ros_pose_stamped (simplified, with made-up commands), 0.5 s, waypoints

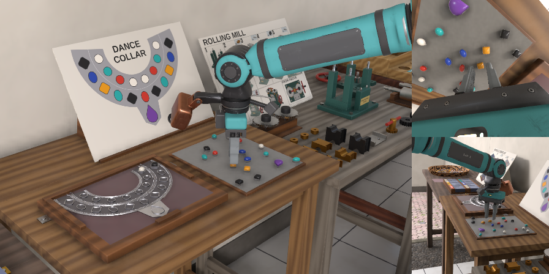R 708 71 859, 0 0 -100, -46 89 0, 26. Camera 255 1126 1450, 40 -81 -43, -89 -45 1
pose: {position: {x: 0.7082, y: 0.0712, z: 0.8595}, orientation: {x: -0.235, y: 0.972, z: 0.002, w: 0.001}}
gripper: {position: 0.0260}

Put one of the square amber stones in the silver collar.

pose: {position: {x: 0.7082, y: 0.0714, z: 0.8435}, orientation: {x: -0.235, y: 0.972, z: 0.001, w: 0.000}}
